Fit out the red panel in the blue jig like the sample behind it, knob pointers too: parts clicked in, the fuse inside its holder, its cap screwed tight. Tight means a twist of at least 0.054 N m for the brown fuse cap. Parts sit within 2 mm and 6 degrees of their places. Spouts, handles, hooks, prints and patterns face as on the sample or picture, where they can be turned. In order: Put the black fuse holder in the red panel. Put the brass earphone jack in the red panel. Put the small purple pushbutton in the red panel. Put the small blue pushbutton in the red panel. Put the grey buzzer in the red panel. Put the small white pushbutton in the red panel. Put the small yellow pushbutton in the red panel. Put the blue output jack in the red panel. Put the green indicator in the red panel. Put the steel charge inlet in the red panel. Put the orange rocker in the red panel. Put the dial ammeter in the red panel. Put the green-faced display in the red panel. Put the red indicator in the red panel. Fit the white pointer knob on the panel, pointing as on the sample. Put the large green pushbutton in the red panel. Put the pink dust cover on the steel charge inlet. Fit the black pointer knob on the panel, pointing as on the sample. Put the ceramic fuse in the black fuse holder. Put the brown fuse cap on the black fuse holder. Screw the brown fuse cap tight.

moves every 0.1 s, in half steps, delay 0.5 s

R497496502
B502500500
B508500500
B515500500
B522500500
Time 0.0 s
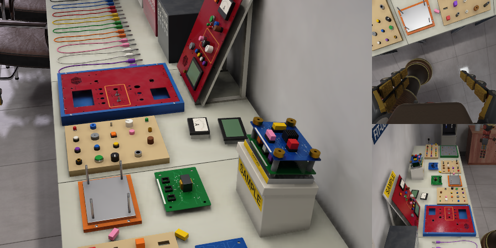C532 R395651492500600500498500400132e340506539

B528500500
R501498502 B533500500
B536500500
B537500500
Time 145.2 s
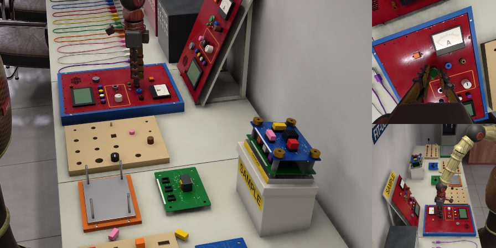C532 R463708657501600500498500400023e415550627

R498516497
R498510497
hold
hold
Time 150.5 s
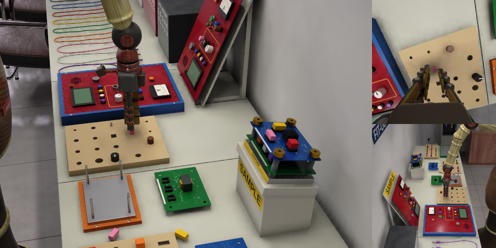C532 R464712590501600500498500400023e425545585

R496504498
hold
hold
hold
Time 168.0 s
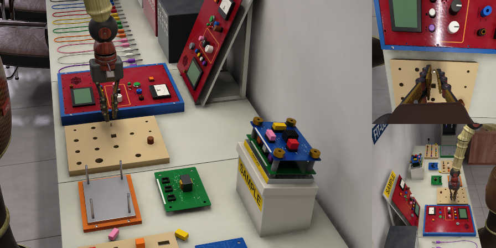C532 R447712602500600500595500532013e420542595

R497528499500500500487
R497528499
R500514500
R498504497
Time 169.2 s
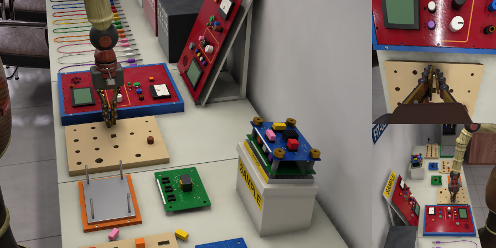C532 R447717602500600500595500532005e423547596

R535444559
R549470580
R558488593
R557496592
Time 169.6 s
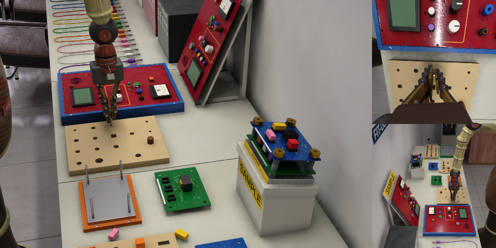C532 R447710603501600500595499532004e419540596

R548498581
R541498569
R527504547
R516506528
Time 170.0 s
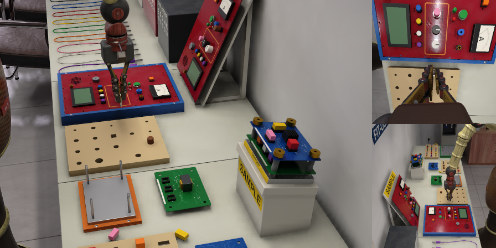C532 R456702617500600500595500532004e416536602

R507504510
hold
hold
hold
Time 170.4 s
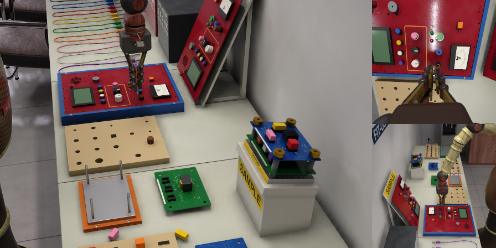C532 R466702634500600500595500532004e418542611

R497502499
R497506499
R498508497
R498508497
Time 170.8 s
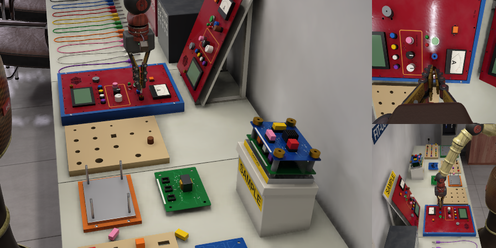C532 R468704637500600500595499532004e419544613

R498508497
R499510498
hold
R496500498
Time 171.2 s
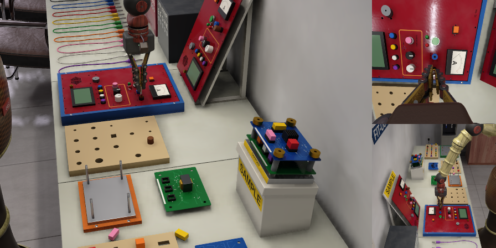C532 R468705637500600500595500532004e419546614

hold
hold
hold
hold
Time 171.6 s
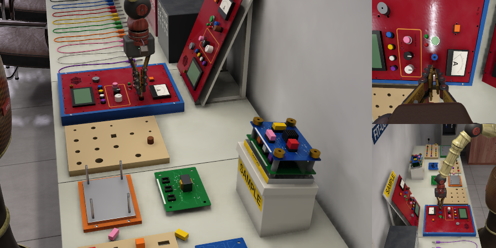C532 R468708637500600500595500532004e420548614

R499504498
R499510498
R499512498
R499506498500498500510
R499500498500498500506
hold
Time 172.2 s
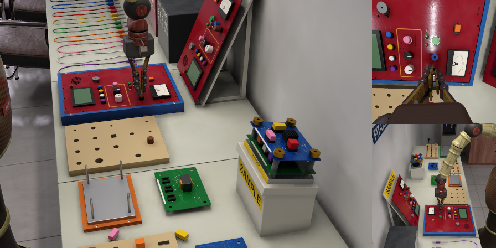C532 R468708637500600500595499532004e420548614

hold
hold
hold
R498494497
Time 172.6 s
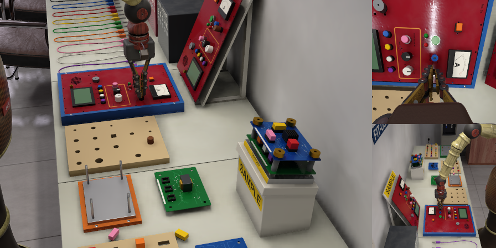C532 R468711637500600500595500533004e421550615

R498484494
R500472486502496499500
R505474461502486499500
R508484430500478500515
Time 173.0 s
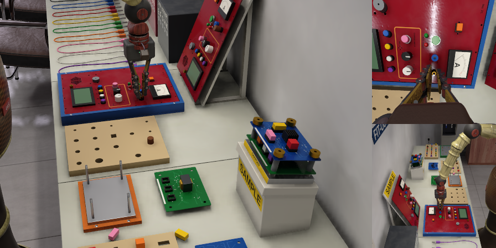C532 R468711637500600500595500533012e421550615

R514492411500472500500
R517496404500468500500
R516498402499468498500
R514496403499468498500
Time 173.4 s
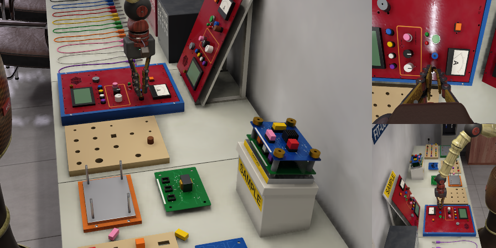C532 R469707633501600501593499537012e421546611

R513496405497468499500
R514496403498468501500
R516498402500466500500
R517498407499468498500
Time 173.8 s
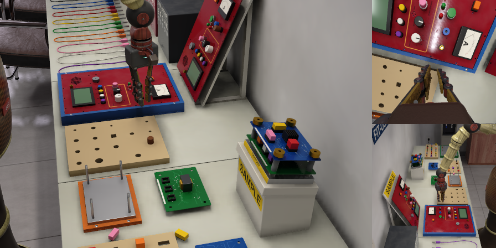C532 R473707612501600501582499557026e424545598

R511506420499474498500
R508514437497478499500
R503520462497486499500
R502520484
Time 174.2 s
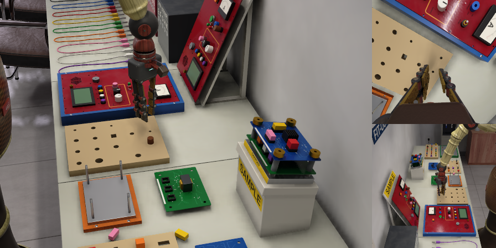C532 R477706591500600501565499576027e426545585

R499510496
R499500498500500500500
R497496499
hold
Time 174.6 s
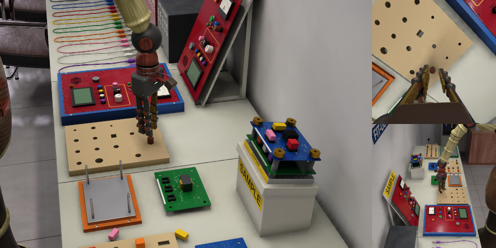C532 R479709578501600500553499585027e428547577

hold
hold
R499510498
R499522498500500500473
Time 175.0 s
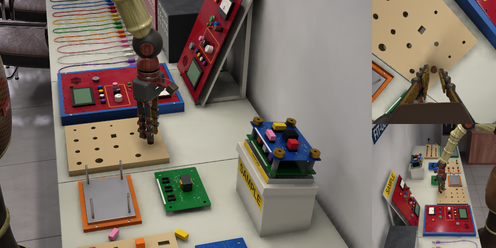C532 R479712577501600500552500586027e429550576

R499524498
R502512499
R497504499
hold
hold
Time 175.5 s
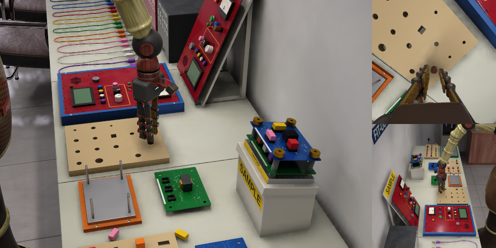C532 R479712577501600500552500586027e430551576

hold
hold
hold
hold
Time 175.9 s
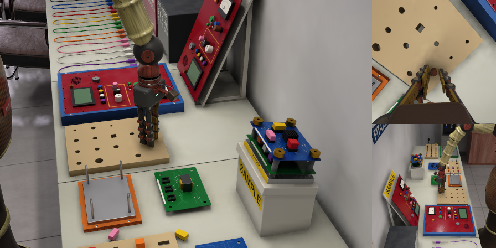C532 R479717577500600500552500586022e431554576

R498478501
R497460509500496500500
R491446537500486500500
R484446566500478500500
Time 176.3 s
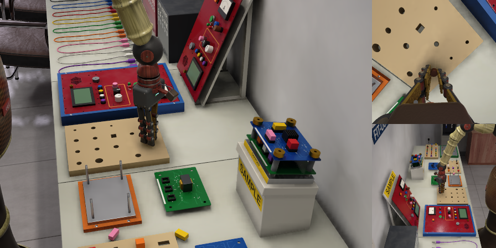C532 R479717577500600500552500586017e431554576

R479458591500472500500
R478474604501468502500
R478488607501466502500
R481494607502464499500
